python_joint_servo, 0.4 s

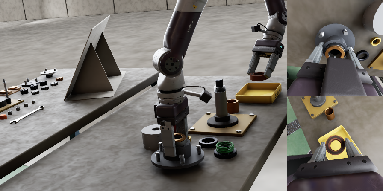R joints 24 20 72 105 114 45 -23, 288 -131 90, 32 56 -76, 86 -51 -1, 60. L joints 33 56 26 68 0 29 -41, 450 437 51, 1 0 -100, -15 -99 0, 74. Torso joints 777. Base. Camera 115 1550 520, 33 -90 -27, -94 -31 -12
right.servo_j([0.421, 0.342, 1.256, 1.831, 1.981, 0.780, -0.403])
right.gripper.move(0.060)
left.servo_j([0.570, 0.982, 0.457, 1.187, 0.008, 0.505, -0.724])
left.gripper.move(0.074)
torso.move(0.777)
base.move(0.000, 0.000, 0.000)

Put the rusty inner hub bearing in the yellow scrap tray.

right.servo_j([0.446, 0.415, 1.293, 1.744, 1.992, 0.777, -0.442])
right.gripper.move(0.050)
left.servo_j([0.571, 0.965, 0.459, 1.200, 0.008, 0.505, -0.724])
left.gripper.move(0.063)
